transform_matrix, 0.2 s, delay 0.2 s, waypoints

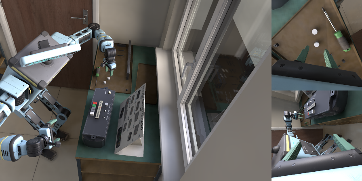R 394 -327 232, -5 85 -52, 37 -47 -80, 108. L 400 378 85, -1 -1 -100, -87 49 0, 51. Base. Camera 939 -900 1461, -15 65 -75, 92 36 13
right matrix: 0.928 0.369 -0.048 0.394 0.231 -0.470 0.852 -0.327 0.292 -0.802 -0.521 0.232; gripper: 0.108
left matrix: -0.492 -0.870 -0.008 0.400 -0.870 0.492 -0.006 0.378 0.009 0.004 -1.000 0.085; gripper: 0.051
base: 0.000 0.000 0.000

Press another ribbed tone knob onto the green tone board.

right matrix: 0.928 0.369 -0.049 0.393 0.231 -0.470 0.852 -0.326 0.291 -0.802 -0.521 0.232
left matrix: -0.495 -0.869 -0.008 0.400 -0.869 0.495 -0.004 0.380 0.008 0.005 -1.000 0.063
